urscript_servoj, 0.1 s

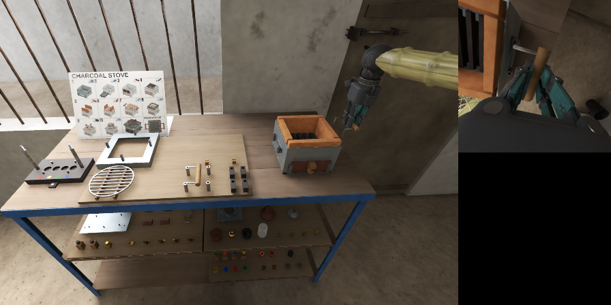R joints 127 61 48 83 -72 -83 19, 778 -582 173, 1 0 -100, -9 -100 0, 16. Torso joints 578. Base. Head -9 39. Camera 135 -15 617, 76 -12 -64, -15 -99 0
servoj([2.2126, 1.0707, 0.8329, 1.4483, -1.2622, -1.4475, 0.3349])
rq_move(218)
set_torso([0.578])
set_base([0.000, 0.000, 0.0000])
set_head([-0.1512, 0.6886])

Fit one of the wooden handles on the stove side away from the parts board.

servoj([2.1941, 1.0683, 0.8276, 1.4677, -1.2709, -1.4149, 0.3545])
rq_move(255)
set_base([0.000, 0.000, -0.0001])
set_head([-0.1484, 0.6892])
